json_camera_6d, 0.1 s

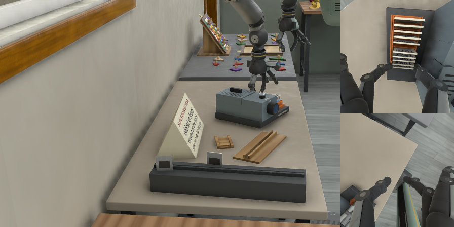R 556 -309 2278, 5 94 34, 94 -16 29, 27, tips 0 -23 145, 23 99 132, 0 21 147, -23 103 129. L 375 -93 2029, 9 92 38, -66 34 -67, 44, tips 0 45 145, 23 -103 128, 0 -17 146, -23 -103 128. Base. Camera 702, -6 -94 -34
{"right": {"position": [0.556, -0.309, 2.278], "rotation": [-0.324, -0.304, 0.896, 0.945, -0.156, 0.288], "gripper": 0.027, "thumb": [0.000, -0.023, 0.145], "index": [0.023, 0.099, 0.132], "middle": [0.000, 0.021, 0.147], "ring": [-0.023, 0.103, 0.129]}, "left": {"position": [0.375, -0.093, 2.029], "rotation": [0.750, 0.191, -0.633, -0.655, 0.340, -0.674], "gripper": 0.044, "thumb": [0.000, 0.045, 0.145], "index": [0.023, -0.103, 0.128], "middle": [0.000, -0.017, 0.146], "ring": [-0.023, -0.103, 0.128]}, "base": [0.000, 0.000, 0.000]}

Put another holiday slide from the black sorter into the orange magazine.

{"right": {"position": [0.556, -0.309, 2.278], "rotation": [-0.324, -0.306, 0.895, 0.945, -0.156, 0.288], "gripper": 0.027, "thumb": [0.000, -0.023, 0.145], "index": [0.023, 0.102, 0.130], "middle": [0.000, 0.021, 0.147], "ring": [-0.023, 0.103, 0.129]}, "left": {"position": [0.375, -0.094, 2.029], "rotation": [0.750, 0.191, -0.633, -0.656, 0.340, -0.674], "gripper": 0.029, "thumb": [0.000, 0.046, 0.145], "index": [0.023, -0.104, 0.128], "middle": [0.000, -0.015, 0.144], "ring": [-0.023, -0.104, 0.128]}, "base": [0.000, 0.000, 0.000]}
